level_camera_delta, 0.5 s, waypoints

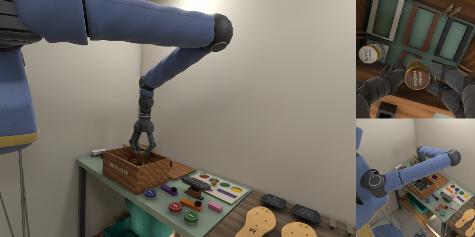R -168 298 955, -3 100 -1, -90 -2 43, 31, tips 0 -27 176, 15 26 178, -15 26 178. Base. Camera 421, 1 11 99, 100 -7 0

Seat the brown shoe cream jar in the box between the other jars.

R516547497500510499485t500507497i500493498m500494499 B500500500
